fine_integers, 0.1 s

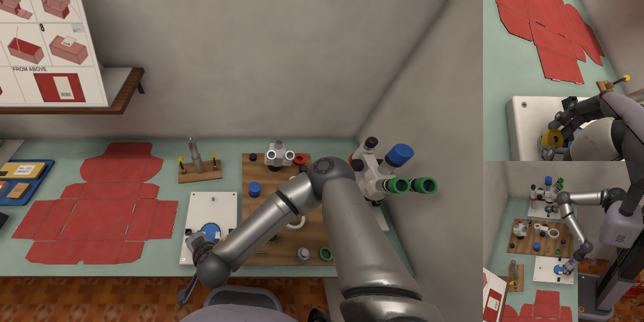R 248 141 47, -1 0 -100, 74 67 0, 15, tips 11 25 104, 21 51 106, 5 52 105, -8 34 52. Base. Camera 123 6 684, 59 5 -81, 8 -100 0
24794,14099,4684,-12781,-28645,30,1470,1134,2451,10416,2132,5113,10554,496,5249,10505,-844,3420,5164,0,0,0

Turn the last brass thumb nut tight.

24855,14071,4655,-20813,-23475,63,20,1425,4037,9958,1906,4184,10257,468,4477,10210,-845,3418,5004,0,2,-1
